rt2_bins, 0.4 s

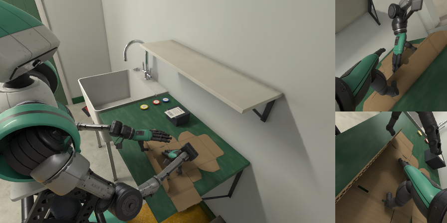R 484 -165 -4, 2 -11 -99, 5 99 -11, 96, tips 14 16 107, 26 149 89, 2 158 95, -19 146 97, -39 124 84. L 428 -47 65, 40 -22 -89, -78 43 -45, 96, tips 17 -15 107, 27 -143 97, 4 -153 102, -17 -145 97, -38 -123 85. Base. Camera 99 -642 807, 45 67 -59, 84 -53 5

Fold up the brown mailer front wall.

0 128 128 128 128 128 128 0 128 128 128 128 128 128 128 128 128 128 128 128 128 128 128 155 125 102 138 145 120 0 128 128 128 128 128 128 128 128 128 128 128 128 128 128 128 128 128 128
